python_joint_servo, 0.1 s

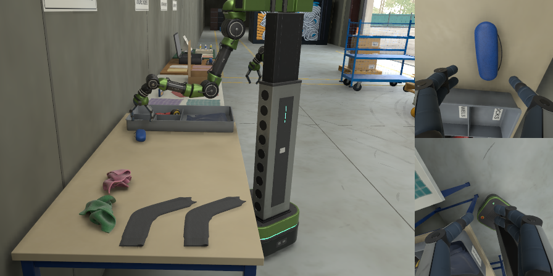R joints 19 -6 136 35 -104 137, 406 -269 1047, 0 0 -100, -77 -64 0, 36, tips 0 -27 146, 12 26 147, -12 26 147. L joints 70 16 90 11 -67 164, 291 726 936, 0 -1 -100, 59 81 0, 91, tips 0 55 145, 12 -54 147, -12 -54 147. Torso joints 713. Base. Camera -1671 1680 1556, 76 -56 -32, -59 -81 2
right.servo_j([0.334, -0.097, 2.371, 0.602, -1.817, 2.399])
right.gripper.move(0.036)
right.move_thumb(0.000, -0.027, 0.146)
right.move_index(0.012, 0.026, 0.147)
right.move_middle(-0.012, 0.026, 0.147)
left.servo_j([1.214, 0.277, 1.568, 0.198, -1.176, 2.855])
left.gripper.move(0.091)
left.move_thumb(0.000, 0.055, 0.145)
left.move_index(0.012, -0.054, 0.147)
left.move_middle(-0.012, -0.054, 0.147)
torso.move(0.713)
base.move(0.000, 0.000, 0.000)

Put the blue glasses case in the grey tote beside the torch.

right.gripper.move(0.037)
left.servo_j([1.235, 0.294, 1.462, 0.154, -1.072, 2.905])
left.gripper.move(0.092)
